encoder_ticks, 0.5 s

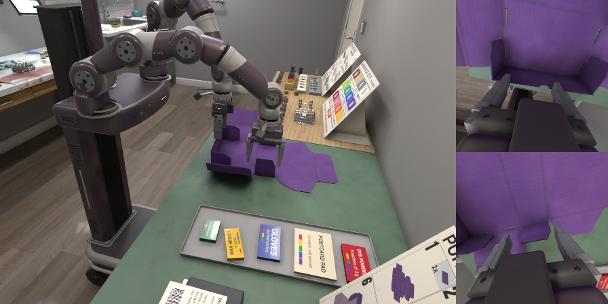R joints -10 56 16 53 0 55 -84, 588 -95 69, 0 1 -100, 100 7 0, 90. L joints -25 26 24 100 0 30 30, 400 27 88, -1 0 -100, 8 -100 0, 88. Torso joints 687. Base. Camera 662 -918 574, -20 84 -51, 96 26 5
1934,2682,2225,2655,2052,2676,1090,90,1761,2340,2324,3189,2052,2390,2385,88,687,0,0,2048

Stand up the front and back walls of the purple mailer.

1934,2739,2232,2627,2053,2635,1083,90,1761,2350,2330,3186,2051,2376,2390,88,687,0,0,2048
